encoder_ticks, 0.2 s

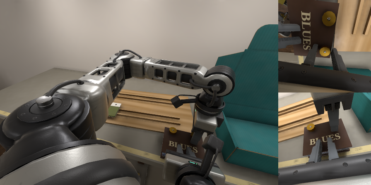R joints 81 -4 -103 125 -161 87 -85, 303 159 57, 63 53 -56, 64 -77 0, 16. L joints 86 50 -83 119 -91 94 -168, 378 175 56, 0 0 -100, 84 54 0, 36. Torso joints 343. Base. Head 57 34. Camera 88 74 394, 45 69 -56, 84 -55 0
2969,2005,873,3466,220,3039,1076,16,3022,2614,1101,3402,1014,3120,135,36,343,0,0,2048,2696,2436

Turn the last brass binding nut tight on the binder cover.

2967,2006,870,3461,227,3033,1074,16,3020,2613,1103,3399,1014,3122,212,36,342,0,0,2048,2696,2436
